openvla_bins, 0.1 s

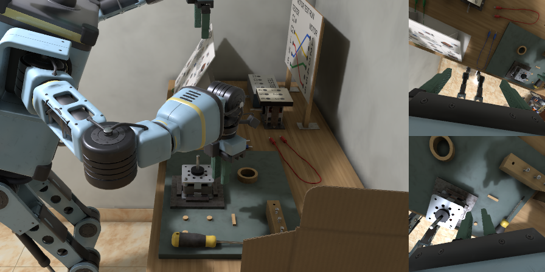R 40 99 1088, -3 87 49, 67 38 -64, 21. L -9 -322 1327, -3 88 48, 19 48 -86, 110. Base. Camera 734, 3 -88 -48

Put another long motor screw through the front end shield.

142 133 123 129 100 112 49 128 128 128 128 128 128 255 128 128 128
